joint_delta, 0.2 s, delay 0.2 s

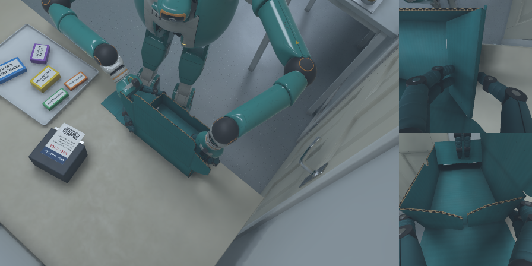R joints 46 36 -48 110 55 -41 85, 453 66 886, 33 80 -50, 93 -37 1, 126, tips 0 -86 138, 12 83 140, -12 81 142. L joints 77 62 -64 80 95 -84 -74, 531 270 906, -4 -16 -99, 30 94 -16, 37, tips 0 27 145, 12 -26 147, -12 -27 146. Torso joints 474. Base. Camera 992 248 1963, -45 0 -89, -34 93 17

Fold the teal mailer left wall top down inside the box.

R502497497495502501497500t500514506i500493503m500476508 L496499485528465508531499t500499499i500501500m500500500 B500500500
